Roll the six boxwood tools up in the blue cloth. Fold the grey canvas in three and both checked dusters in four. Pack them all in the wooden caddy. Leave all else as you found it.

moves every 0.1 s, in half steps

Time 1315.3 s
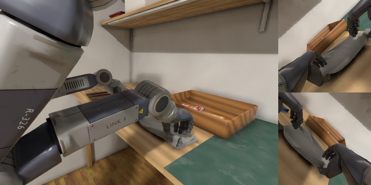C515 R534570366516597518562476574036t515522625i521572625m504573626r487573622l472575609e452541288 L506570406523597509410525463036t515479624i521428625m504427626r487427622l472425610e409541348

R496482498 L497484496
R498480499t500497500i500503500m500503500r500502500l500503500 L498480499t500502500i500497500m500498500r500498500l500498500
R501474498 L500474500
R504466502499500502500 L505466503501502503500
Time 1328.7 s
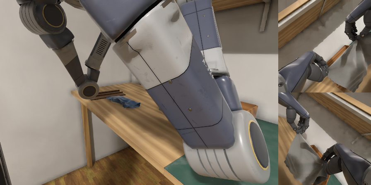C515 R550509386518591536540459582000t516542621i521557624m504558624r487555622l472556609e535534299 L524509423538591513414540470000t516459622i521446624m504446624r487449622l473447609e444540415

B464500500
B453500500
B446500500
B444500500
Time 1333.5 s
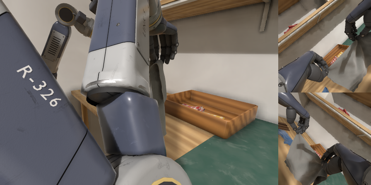C515 R517508362518591537540459582000t516542621i521557624m504558624r487555622l472556609e502534275 L490508398539591513414541470000t516459622i521446624m504446624r487449622l473447609e411540391

hold
hold
hold
hold
hold
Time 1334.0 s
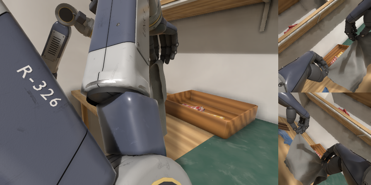C515 R517508362518591537540459582000t516542621i521557624m504558624r487555622l472556609e502534275 L490508398539591513414541470000t516459622i521446624m504446624r487449622l473447609e411540391

hold
hold
R498506499497500501500 L498506499499500502500
R500512500495500502500 L500512500499500506500
R500518500492500503500 L502518501498500508500
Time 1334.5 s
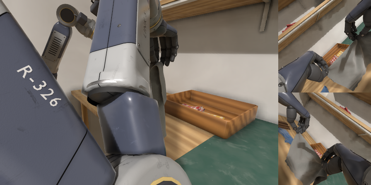C515 R517510362517592534541462583000t516542621i521557624m504558624r487555622l472556609e502534275 L490510399536592513413538470000t516459622i521446624m504446624r487449622l473447609e411540390

R500520500491498505500 L502520501497500510500
R501520503491498505500 L500520500497500510500
R503520504491500505500 L502518501497500507500
R505518504494500504500 L505518504497500507500
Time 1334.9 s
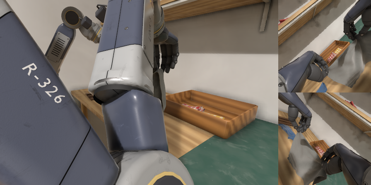C515 R518515362514595528541469586000t516542621i521557624m504558624r487555622l472556609e502534276 L491515399530595510410531469000t516459622i521446624m504446624r487449622l473447609e411540390

R508514506494500504500 L508516506498500508500
R514514511494500504500 L515514510499500506500
R519514516495500502500 L522512515497500505500
R523514518495500502500 L524512519497500505500
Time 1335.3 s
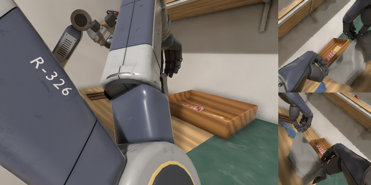C515 R521518365512596524542473587000t516542621i521557624m504558624r487555622l472556609e504533277 L494518401525596509409526469000t516459622i521446624m504446624r487449622l473447609e413539392

R524514519 L526514519
R525516517497500501500 L525516517499500502500
R525518517497500501500 L523518516498500504500
R524520519497500501500 L524520519
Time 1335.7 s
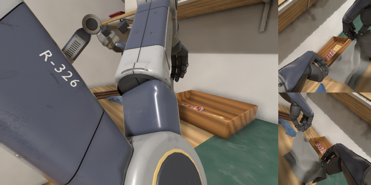C515 R527523369510597521542477588000t516542621i521557624m504558624r487555622l472556609e505531278 L501523406522597507408523469000t516459622i521446624m504446624r487449622l473447609e415537393

R526522519 L526522519501498503500
R528522520499500502500 L528524520
R528524520 L528524520500500500500
R526526519498502499500 L526524519
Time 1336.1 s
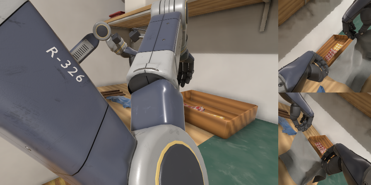C515 R534528374509598519543479588000t516542621i521557624m504558624r487555622l472556609e506531280 L507528411520598507408521468000t516459622i521446624m504446624r487449622l473447609e416537393

R526526519 L526524519500500500500
R526524519e507494503 L526526519
R526524519 L526526519
R527528518 L526526519
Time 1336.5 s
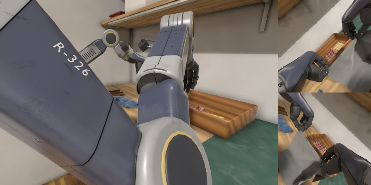C515 R540534379509598518543479588000t516542621i521557624m504558624r487555622l472556609e507529281 L513534415520598507408521468000t516459622i521446624m504446624r487449622l473447609e417536394

R527530518503500499500 L526528519501500498500
R526530519 L526530519
R526530519503500499500 L526530519502500496500
R524526519504500497500 L524528519
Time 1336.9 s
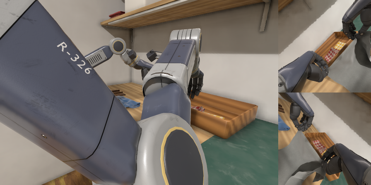C515 R547541383510598520543478588000t516542621i521557624m504558624r487555622l472556609e507529283 L520541420521597507408523468000t516459622i521446624m504446624r487449622l473447609e418536394

R522524515504500497500 L522524515502500496500
R516518512 L516518512
R514514509503500499500 L512514508
L506506505
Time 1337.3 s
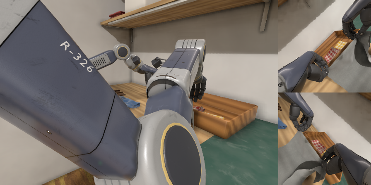C515 R550545386510597521542476587000t516542621i521557624m504558624r487555622l472556609e507529284 L523545423522597508408524469000t516459622i521446624m504446624r487449622l473447609e419535394

L502500501501500498500
hold
hold
hold
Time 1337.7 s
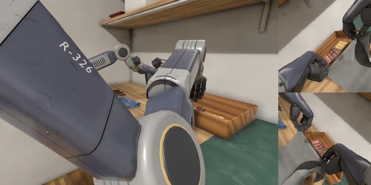C515 R550545386511597522542476587000t516542621i521557624m504558624r487555622l472556609e506529284 L524546423523597508408524469000t516459622i521446624m504446624r487449622l473447609e419535394

hold
hold
hold
hold
hold
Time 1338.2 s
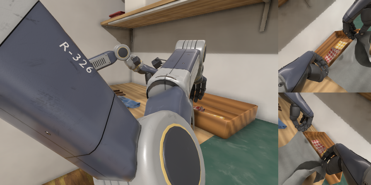C515 R550545386511597522542476587000t516542621i521557624m504558624r487555622l472556609e506529284 L524546423523597508408524469000t516459622i521446624m504446624r487449622l473447609e419535394

hold
hold
hold
R490486493500496500500 L488486492
R480474486500492500500 L478472485e493498505
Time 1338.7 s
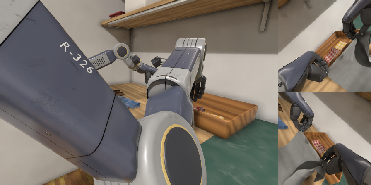C515 R549544385510597522541476588000t516542621i521557624m504558624r487555622l472556609e506529284 L522544422523597508408524469000t516459622i521446624m504446624r487449622l473447609e419535393

R474462481500488500500 L472464480
R468458478500486500500 L471460477
R469456476500486500500 L469456476
R468456478500486500500 L467456477
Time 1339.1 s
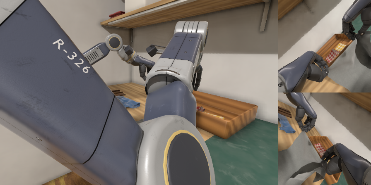C515 R543535381508597523532476592000t516542621i521557624m504558624r487555622l472556609e507529281 L516535417523597508408525469000t516459622i521446624m504446624r487449622l473447609e417536394

R468458478500484500500 L467460477
R468462478500484500500 L468462478
R469464476500484500500e513490486 L470464479
R471466477502484501500 L471466477500500500500
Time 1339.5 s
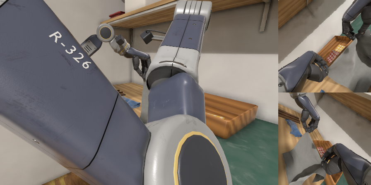C515 R536527376506597524520475595000t517542621i521557624m504558624r487555622l472556609e509527278 L509527413523597508408525468000t516459622i521446624m504446624r487449622l473447609e417536394

R470466479502484501500 L469466476501500498500
R470466479503482499500 L468466478
R470468479503482499500 L470470479499500497500
R472470480502484501500 L472470480
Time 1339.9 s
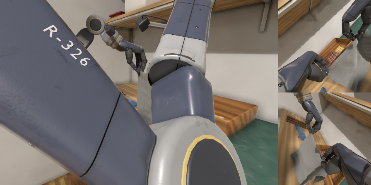C515 R530520372503596527508473596000t517542621i521557624m504558624r487555622l472556609e510527276 L503520408525596509409527468000t516459622i521446624m504446624r487449622l473447609e416536394

R476472481502486501500 L474472481501500498500
R475474483500486500500 L476474481502500496500
R475474483499486502500 L475476483
R477474484497488501500 L475476483501500498500
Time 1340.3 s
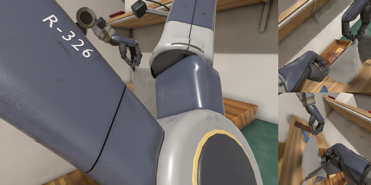C515 R524514368499596527498473596000t517542621i521557624m504558624r487555622l472556609e512525276 L498514404527596509410529468000t516459622i521446624m504446624r487449622l473447609e416536394

R478476485496488500500 L477476484
R479480488496490500500 L478478485501500498500
R483484489498492499500 L482482487501500498500
R484486492498492499500 L487488489501500498500
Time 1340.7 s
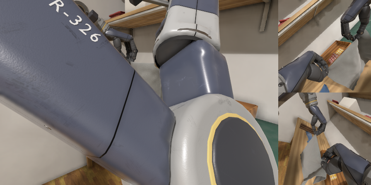C515 R520510366498597525491475596000t517542621i521557624m504558624r487555622l472556609e514522276 L494510401529595510410531469000t516459622i521446624m504446624r487449622l473447609e416535395

L494494495
hold
L498498499
hold
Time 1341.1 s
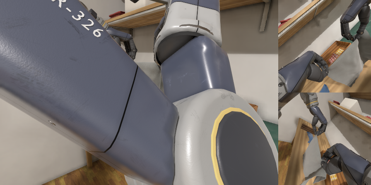C515 R520510365498597524489476596000t517542621i521557624m504558624r487555622l472556609e515521276 L494510401529595510410531469000t516459622i521446624m504446624r487449622l473447609e416535395

hold
hold
R497498496 L496498498
hold
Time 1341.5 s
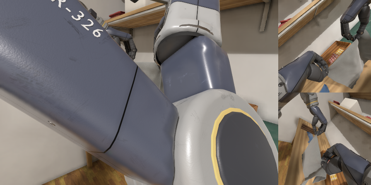C515 R520510365498597524489476596000t517542621i521557624m504558624r487555622l472556609e515521276 L494510401529595510410531469000t516459622i521446624m504446624r487449622l473447609e417535395

hold
hold
hold
hold
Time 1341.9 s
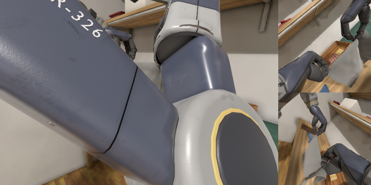C515 R520510365498597524489476596000t517542621i521557624m504558624r487555622l472556609e515521276 L493510401529595510410531469000t516459622i521446624m504446624r487449622l473447609e416535395

hold
hold
hold
hold
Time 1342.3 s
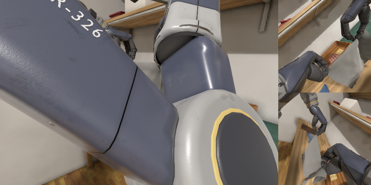C515 R520510365498597524489476596000t517542621i521557624m504558624r487555622l472556609e515521276 L493510401529595510410531469000t516459622i521446624m504446624r487449622l473447609e416535395

hold
hold
hold
hold
L499498497
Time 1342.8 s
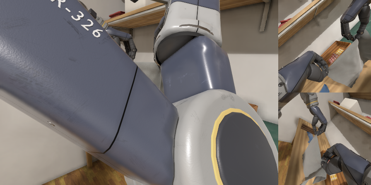C515 R520510365498597524489476596000t517542621i521557624m504558624r487555622l472556609e515521276 L493510401529595510410531469000t516459622i521446624m504446624r487449622l473447609e416535395

hold
B496500500
B484501500
R495496497 B471501500
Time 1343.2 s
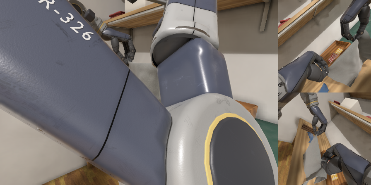C515 R517510364497597524490476597000t517542621i521557624m504558624r487555622l472556609e512521275 L491510399528595510410530469000t516459622i521446624m504446624r487449622l473447609e414535394

B467501501
B475501501
hold
hold
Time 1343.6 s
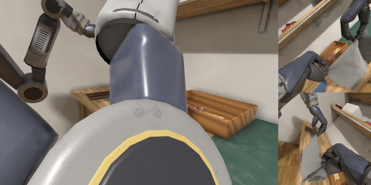C515 R507508357498597524489476596000t517542621i521557624m504558624r487555622l472556609e504521269 L481509393530595511410531469000t516459622i521446624m504446624r487449622l473447609e405535388

hold
hold
L490494493
hold
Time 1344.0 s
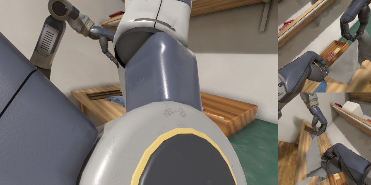C515 R510510359498597524489476596000t517542621i521557624m504558624r487555622l472556609e504521270 L483510394529595510410531469000t516459622i521446624m504446624r487449622l473447609e406535388

hold
hold
hold
hold
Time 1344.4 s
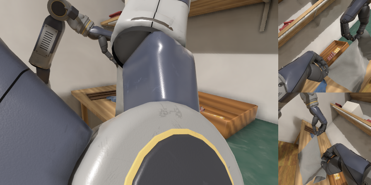C515 R509510359498597524489476596000t517542621i521557624m504558624r487555622l472556609e504521270 L483510394529595510410531468000t516459622i521446624m504446624r487449622l473447609e406535388

hold
R495498496 L495498497
R489498490502502501500 L488498492501500498500
R479500483502504501500 L479500483
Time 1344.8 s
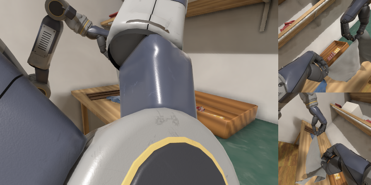C515 R508509357498597525490475596000t517542621i521557624m504558624r487555622l472556609e504522269 L481510393530595511410532469000t516459622i521446624m504446624r487449622l473447609e405536388

R472500475503506499500 L471500477502500496500
R469500472504506500500 L468500474
R467498473504506502500 L468500474499500497500
R469500476502506501500 L469500476499502497500
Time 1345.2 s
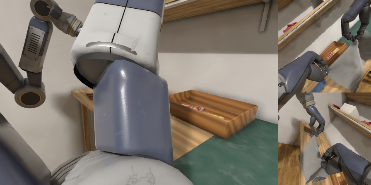C515 R501509352499596527495473596000t517542621i521557624m504558624r487555622l472556609e500527266 L475510387532594511411534469000t516459622i521446624m504446624r487449622l473447609e402539384

R472504480500506500500 L472502480
R474508481500506500500 L476506481
R476514481500506500500 L476514481
R477518484500506500500 L477520482
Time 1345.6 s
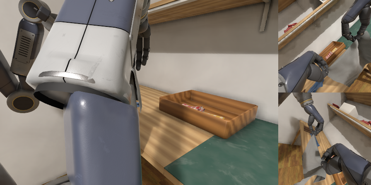C515 R497512348500596528499472596000t517542621i521557624m504558624r487555622l472556609e496531263 L470511384533594511411534469000t516459622i521446624m504446624r487449622l473447609e399542380

R482524487500506500500 L480524486
R485528490500506500500 L485528490
R492532494500504500500 L492532494
R497538496498502499500 L496538498
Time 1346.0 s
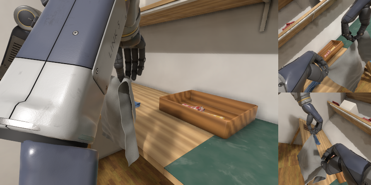C515 R494518346501596528503472596000t517542621i521557624m504558624r487555622l472556609e488537261 L467518382532594511411534470000t516459622i521446624m504446624r487449622l473447609e392547371

R499544497500504500500 L500546500501498503500
R498552499500504500500 L500552500500498504500
R499558497 L500556500497500505500
R501560498500502500500e436528485 L499560502497500505500
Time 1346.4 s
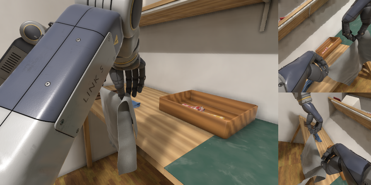C515 R494531346501596527506473596000t517542621i521557624m504558624r487555622l472556609e476544258 L468531382529595510410530469000t516459622i521446624m504446624r487449622l473447609e384550357

R500558500 L500560500500500504500
R500556500 L502556501500500504500
R502552501 L504550502498500504500
R505548503498502499500 L505548504498500504500
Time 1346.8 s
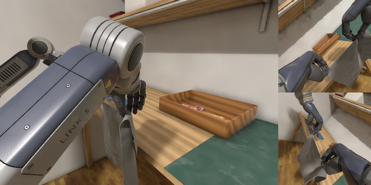C515 R495543346501596527506473596000t517542621i521557624m504558624r487555622l472556609e462548257 L468543382526596509409527469000t516459622i521446624m504446624r487449622l473447609e378550346

R512546508 L509546509
R516544512498500499500 L516544512499500502500
R521540517496500498500 L522540515499500502500
R524534519 L524534519499500502500
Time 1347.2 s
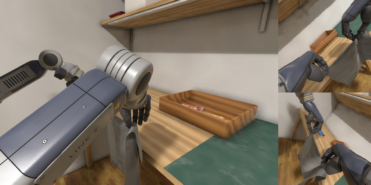C515 R499553349502597525507475597000t517542621i521557624m504558624r487555622l472556609e460549258 L472553385524597508408525469000t516459622i521446624m504446624r487449622l473447609e377550344

R526524519497500501500 L526526519
R524516519497500501500 L524516519499500502500
R524510519498500499500 L526510519
R526506519498500499500 L526506519499500502500
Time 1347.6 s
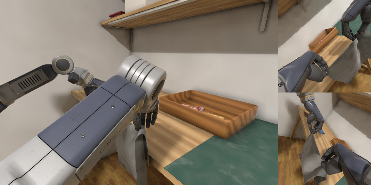C515 R505557354502597523506477597000t517542621i521557624m504558624r487555622l472556609e467547258 L478557390522597507408523468000t516459622i521446624m504446624r487449622l473447609e381551350

R530504521 L528504520
R531504524498500499500 L530504521501500503500
R531504524 L532504522
R532502522498500499500 L532502522499500502500
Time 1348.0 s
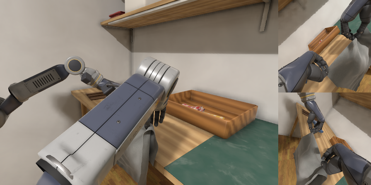C515 R512558359502598521506479597000t517542621i521557624m504558624r487555622l472556609e476544260 L485558395520598507408521468000t516459622i521446624m504446624r487449622l473447609e385550360

R532500522e542480509 L532500522e521490548
R531500524 L531500524
R532500522500502500500 L531500524
R531496524 L533496523
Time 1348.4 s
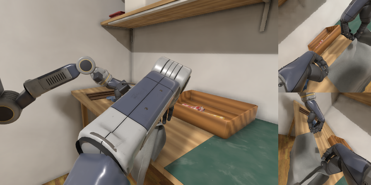C515 R519558364502598520507480598000t517542621i521557624m504557624r487555622l472556609e485539263 L493558400520598507407521468000t516459622i521446624m504446624r487449622l473447609e390548369

R532492525 L532494525
R534492526 L534492526
R536490526 L536490526
R534488526 L536488526
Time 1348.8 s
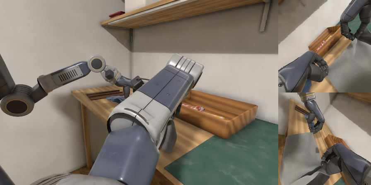C515 R527557370502598520507480598000t517542621i521557624m504557624r487555622l472556609e492534268 L501557406520598507407521468000t516459622i521446624m504446624r487449622l473447609e397544377

R532488522 L532488525
R530488521 L528488520
R523490518 L522490515
R516492512 L516492512
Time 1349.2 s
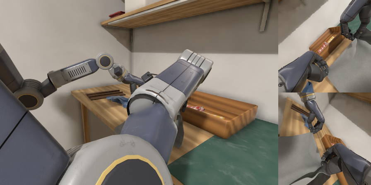C515 R534555375502598520507479598000t517542621i521557624m504557624r487555622l472556609e496529273 L507555411520598507407521468000t516459622i521446624m504446624r487449622l473447609e402540382

R508494506 L508494506
hold
L498498499
hold
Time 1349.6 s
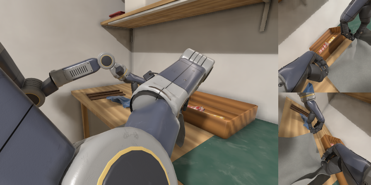C515 R534554376502598521507479598000t517542621i521557624m504557624r487555622l472556609e497528274 L508555411520598507407521468000t516459622i521446624m504446624r487449622l473447609e403539383

R499500497
L498498499
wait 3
B501500500
B509500500
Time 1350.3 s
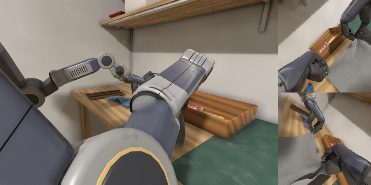C515 R534554375502598521507479598000t517542621i521557624m504557624r487555622l472556609e497529274 L508554411520598507408521468000t516459622i521446624m504446624r487449622l473447609e403539383

B520499501
B527499501
B525499501
B516500500
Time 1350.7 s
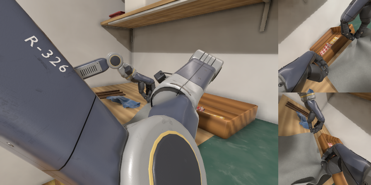C515 R543555382501598520507480598000t517542621i521557624m504557624r487555622l472556609e506528280 L517555418520598507408521468000t516459622i521446624m504446624r487449622l473447609e412539389

hold
hold
hold
hold
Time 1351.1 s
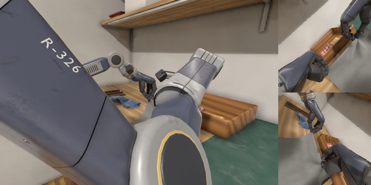C515 R543554381502598521507479598000t517542621i521557624m504557624r487555622l472556609e506529280 L516554417520598507408522468000t516459622i521446624m504446624r487449622l473447609e412539389

hold
hold
hold
hold
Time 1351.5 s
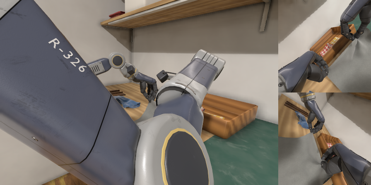C515 R544555382502598521507479598000t517542621i521557624m504557624r487555622l472556609e506529281 L517555418520598507408521468000t516459622i521446624m504446624r487449622l473447609e412539389

hold
hold
hold
R504494502500492500500 L504494502
